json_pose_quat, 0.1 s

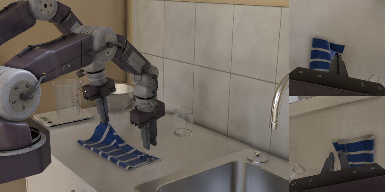R 587 29 53, 20 16 -97, -97 -7 -21, 18. L 544 253 88, 17 1 -98, 98 6 17, 2. Camera -185 -1023 575, 56 79 -26, 81 -58 0
{"right": {"position": [0.587, 0.029, 0.053], "rotation": [0.127, -0.732, 0.669, -0.019], "gripper": 0.018}, "left": {"position": [0.544, 0.253, 0.088], "rotation": [0.060, 0.681, 0.727, 0.063], "gripper": 0.002}}

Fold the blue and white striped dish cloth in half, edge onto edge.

{"right": {"position": [0.563, 0.020, 0.035], "rotation": [0.091, -0.733, 0.674, 0.010], "gripper": 0.016}, "left": {"gripper": 0.000}}
